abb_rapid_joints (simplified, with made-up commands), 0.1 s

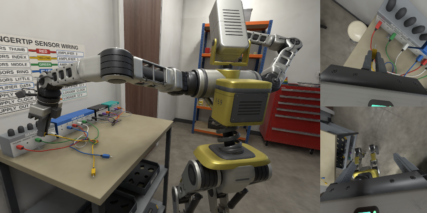R joints 151 47 -108 114 -42 101 -115, 290 -180 352, 0 0 -100, 0 -100 0, 110. L joints 70 133 -90 84 97 -61 31, 45 747 113, 6 30 -95, 98 -19 0, 12. Torso joints 373. Base. Camera -596 425 388, 94 -20 -27, -20 -98 4
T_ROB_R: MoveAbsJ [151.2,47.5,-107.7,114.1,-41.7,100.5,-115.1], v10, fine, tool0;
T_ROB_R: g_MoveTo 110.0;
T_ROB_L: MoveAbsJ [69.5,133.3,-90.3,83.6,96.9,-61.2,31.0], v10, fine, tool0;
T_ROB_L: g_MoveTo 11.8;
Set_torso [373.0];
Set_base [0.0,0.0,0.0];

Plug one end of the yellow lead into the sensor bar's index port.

T_ROB_L: MoveAbsJ [74.8,128.5,-93.8,76.0,99.2,-59.5,12.9], v400, fine, tool0;
T_ROB_L: g_MoveTo 0.0;
